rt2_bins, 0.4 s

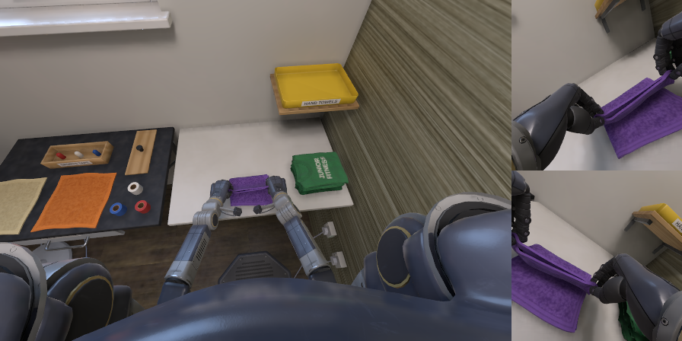R 447 -106 893, 36 8 -93, 93 2 36, 0, tips 15 40 125, 21 58 126, 4 53 126, -12 48 122, -28 50 109. L 450 71 892, 33 -23 -92, -93 10 -36, 0, tips 14 -37 125, 20 -53 126, 4 -52 126, -12 -47 122, -28 -49 110. Base. Head -6 60. Camera 98 -7 1665, 50 -5 -87, -11 -99 0

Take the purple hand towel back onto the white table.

0 115 126 115 129 134 123 255 128 128 128 128 128 128 128 128 128 128 128 128 128 128 128 118 126 115 128 135 124 255 128 128 128 128 128 128 128 128 128 128 128 128 128 128 128 128 128 128 128 128
